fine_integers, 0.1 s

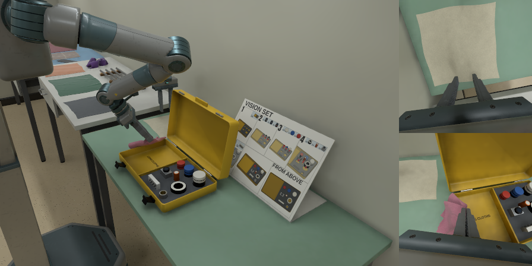R 431 -177 87, 52 -23 -82, -39 -92 1, 3. L 685 118 58, 0 0 -100, -99 10 0, 43. Base. Camera -88 -1262 743, 52 72 -47, 81 -58 1
43127,-17660,8693,28256,-5761,8851,278,68474,11847,5837,-21065,23288,25,4296,0,0,0

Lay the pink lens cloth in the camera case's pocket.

42801,-19859,8157,28088,-6195,8850,0,68468,11848,5825,-21066,23291,28,4296,-4,22,-1
